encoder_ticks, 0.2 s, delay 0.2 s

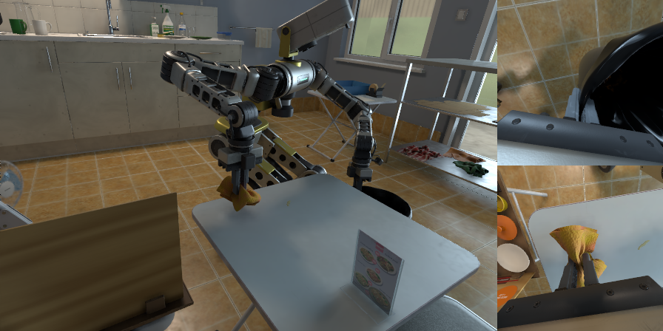R joints 71 129 -87 119 95 -74 14, 159 -535 611, 0 0 -100, 41 91 0, 12. L joints 58 12 -90 87 56 -75 -67, 397 -28 429, 7 -10 -99, 57 -81 12, 6. Torso joints 89. Base. Camera 531 -1155 1012, -44 79 -41, 86 51 4
2858,3513,1056,3402,3125,1208,2208,12,2711,2187,1024,3036,2690,1190,1280,6,89,0,0,2048

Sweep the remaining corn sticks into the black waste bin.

2885,3540,947,3329,3104,1273,2106,7,2709,2191,1024,3042,2684,1196,1282,0,90,0,0,2048
